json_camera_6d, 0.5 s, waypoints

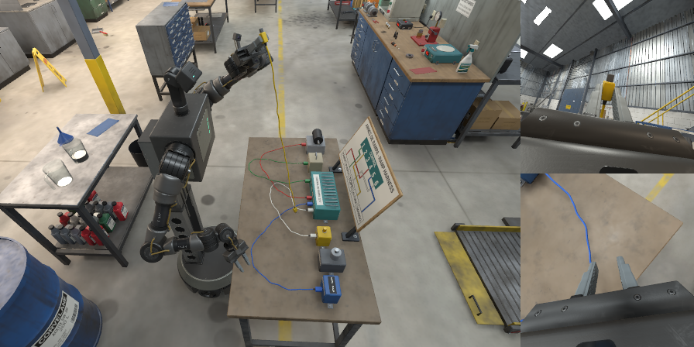R -74 441 1288, 42 84 34, -67 54 -51, 35. L 7 -447 904, 51 -12 -85, -71 51 -49, 19. Base. Camera 2163, -2 -70 -71
{"right": {"position": [-0.074, 0.441, 1.288], "rotation": [0.615, 0.013, -0.788, -0.668, 0.541, -0.512], "gripper": 0.035}, "left": {"position": [0.007, -0.447, 0.904], "rotation": [-0.494, -0.852, -0.175, -0.707, 0.510, -0.490], "gripper": 0.019}, "base": [0.000, 0.000, 0.000]}

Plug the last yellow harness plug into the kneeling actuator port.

{"right": {"position": [-0.074, 0.441, 1.288], "rotation": [0.615, 0.014, -0.788, -0.668, 0.541, -0.512], "gripper": 0.035}, "left": {"position": [0.006, -0.448, 0.904], "rotation": [-0.494, -0.852, -0.174, -0.707, 0.510, -0.490], "gripper": 0.000}, "base": [0.000, 0.000, 0.000]}
